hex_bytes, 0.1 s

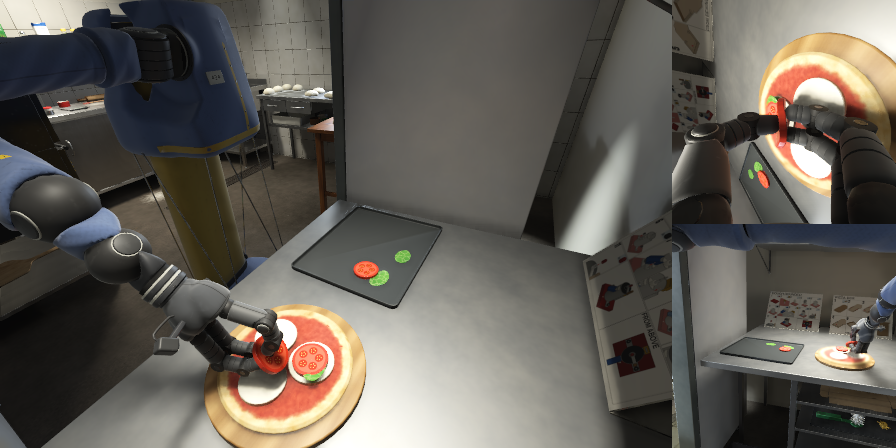R -128 434 312, 69 72 -10, -71 70 9, 3, tips 0 -15 158, 15 10 161, -15 11 161. Base. Camera 516, -2 52 86, 100 4 0

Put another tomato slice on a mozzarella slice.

80884783D800800800FFF800800800800800800800800800800800800
